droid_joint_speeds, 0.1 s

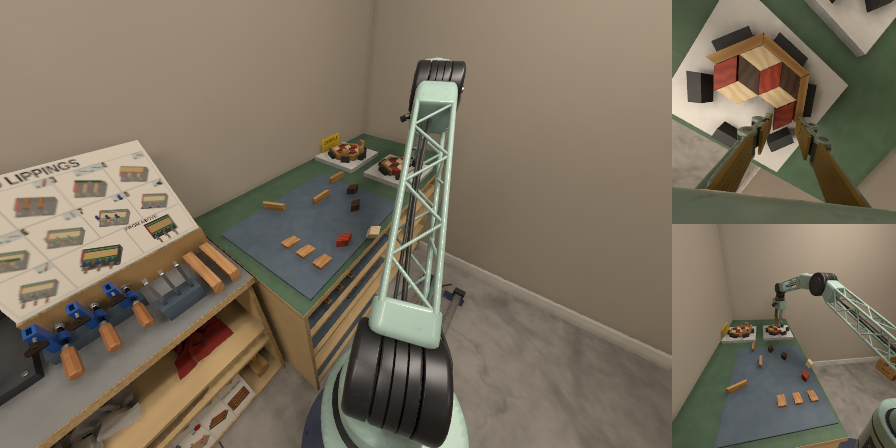R joints 68 59 44 1 69 -98, 434 -1011 79, 6 -10 -99, 49 -86 12, 47. Torso joints 23. Base. Head -52 41. Camera 32 144 601, 47 -59 -66, -79 -62 0

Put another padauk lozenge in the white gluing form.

[0.00, 0.06, -0.15, 0.00, 0.08, 0.00, 0.73, 0.000, 0.000, 0.000, 0.00, 0.00, 0.00]
